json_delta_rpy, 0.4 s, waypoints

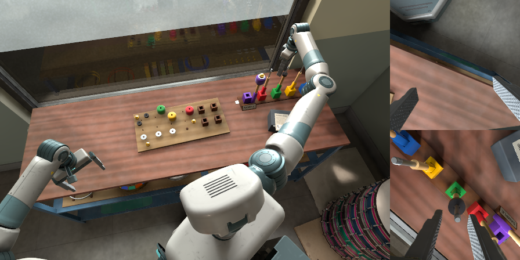R 403 -887 213, 0 1 -100, -9 100 1, 44. L 569 233 253, 0 0 -100, 0 100 0, 128. Base. Camera 42 91 1176, 37 -32 -87, -67 -74 -1

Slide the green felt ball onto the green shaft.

{"right": {"position": {"x": 135.4, "y": 82.6, "z": -0.1}, "rotation": {"roll": -0.3, "pitch": 0.2, "yaw": 8.4}, "grip": 0.53}, "left": {"position": {"x": 0.5, "y": 0.1, "z": -0.5}}, "base": {"forward": 0.1, "left": 0.0, "turn_left": 0.0}}
